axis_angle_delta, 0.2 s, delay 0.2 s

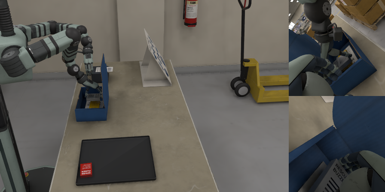R 442 -33 59, -1 -4 -100, 96 -28 0, 77, tips 13 -8 104, 17 82 105, 3 82 105, -10 82 102. L 443 122 140, -2 -14 -99, 11 98 -14, 40, tips 13 -13 104, 18 -66 105, 4 -65 105, -11 -66 103. Base. Camera 223 -1633 975, 27 82 -50, 95 -32 -1

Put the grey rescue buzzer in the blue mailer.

right position: 0.0 0.0 -2.3; rotation: -0.21 -0.98 0.04 0.1; gripper: 6.2; thumb: -0.2 1.8 0.3; index: 0.0 -0.9 0.1; middle: 0.1 -0.7 0.0; ring: 0.1 -0.3 0.1
left position: 0.0 0.0 0.0; rotation: 0.96 0.10 -0.25 0.1; gripper: 4.0; thumb: 0.0 -0.1 0.0; index: 0.0 0.1 0.0; middle: 0.0 0.0 0.0; ring: 0.0 0.0 0.0
base: 0.0 0.0 0.0
